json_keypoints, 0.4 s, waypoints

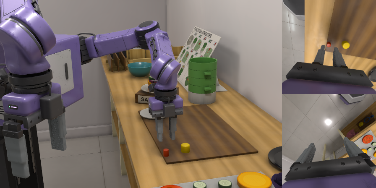R 468 -502 249, 0 0 -100, 0 100 0, 94. L 517 6 76, 0 0 -100, 81 59 0, 29. Base. Camera 867 -954 543, -39 87 -31, 92 40 -3
{"right": {"points": [467.7, -501.7, 368.5, 467.8, -558.7, 248.5, 467.8, -444.7, 248.5]}, "left": {"points": [516.8, 6.3, 195.6, 537.0, 20.6, 75.6, 497.2, -8.1, 75.5]}, "base": [0.0, 0.0, 0.000]}

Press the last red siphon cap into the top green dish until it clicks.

{"right": {"points": [467.6, -501.4, 368.6, 467.7, -558.4, 248.6, 467.7, -444.4, 248.6]}, "left": {"points": [516.9, 6.0, 146.6, 537.1, 20.4, 26.7, 497.3, -8.4, 26.6]}, "base": [0.1, 0.0, 0.000]}
